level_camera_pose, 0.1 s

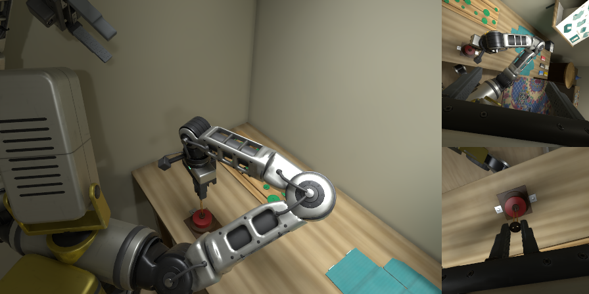R -57 596 514, 1 100 0, -50 0 87, 19. L -203 173 486, 68 70 -19, 42 -59 -69, 110. Base. Camera 754, 0 64 77, 100 0 0
R486649379501600500450500587019 L449543372568570481542441431110 B500500500

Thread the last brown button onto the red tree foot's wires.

R486650379501600500451500587013
